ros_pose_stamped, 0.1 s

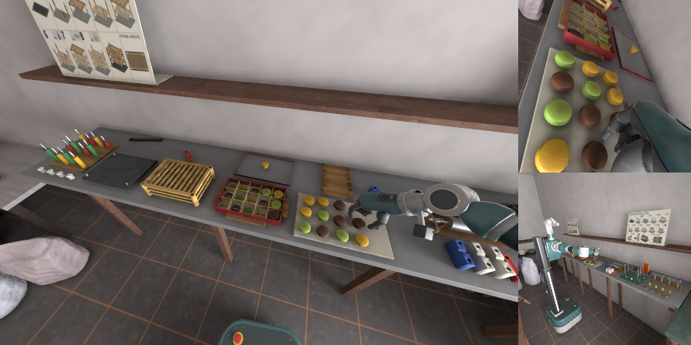R 455 -273 35, -1 0 -100, 56 83 -1, 27, tips 15 17 125, 15 76 126, 6 44 74, -10 40 66, -21 39 59. Base. Head 9 46. Camera 132 7 543, 69 11 -72, 15 -99 0
pose: {position: {x: 0.4551, y: -0.2734, z: 0.0354}, orientation: {x: -0.291, y: -0.957, z: 0.003, w: 0.003}}
gripper: {position: 0.0274}
thumb: {thumb_x: 0.0150, thumb_y: 0.0174, thumb_z: 0.1245}
index: {index_x: 0.0153, index_y: 0.0760, index_z: 0.1256}
middle: {middle_x: 0.0061, middle_y: 0.0437, middle_z: 0.0741}
ring: {ring_x: -0.0098, ring_y: 0.0402, ring_z: 0.0656}
little: {little_x: -0.0215, little_y: 0.0389, little_z: 0.0590}
base: {forward: 0.0000, left: 0.0000, turn_left: 0.000}
head: {pan: 0.149, tilt: 0.798}

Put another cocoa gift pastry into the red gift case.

pose: {position: {x: 0.4548, y: -0.2727, z: 0.0267}, orientation: {x: -0.291, y: -0.957, z: 0.003, w: 0.003}}
thumb: {thumb_x: 0.0151, thumb_y: 0.0173, thumb_z: 0.1245}
index: {index_x: 0.0153, index_y: 0.0756, index_z: 0.1256}
middle: {middle_x: 0.0061, middle_y: 0.0439, middle_z: 0.0734}
ring: {ring_x: -0.0099, ring_y: 0.0402, ring_z: 0.0652}
little: {little_x: -0.0214, little_y: 0.0391, little_z: 0.0582}
base: {forward: -0.0001, left: 0.0000, turn_left: 0.000}
